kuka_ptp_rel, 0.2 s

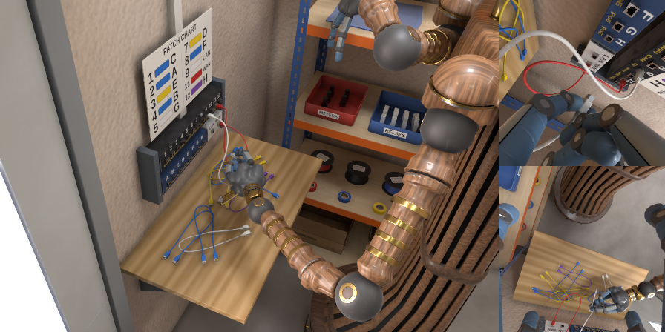R joints -72 104 57 136 -132 -113 -138, 355 -165 592, -19 15 -97, 43 90 5, 195, tips 0 -110 179, 109 0 179, 0 109 179, -109 0 179. L joints 79 50 -118 108 -35 13 -29, 662 83 219, 58 -81 -9, 80 54 27, 0, tips 0 -21 145, 13 0 180, 0 24 105, -13 0 180. Torso joints 479. Base. Camera 266 1226 1254, 22 -72 -66, -94 -34 5

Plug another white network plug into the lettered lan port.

L: PTP_REL {A1 1.94, A2 -4.32, A3 -0.27, A4 -0.43, A5 2.00, A6 -2.23, A7 1.34}
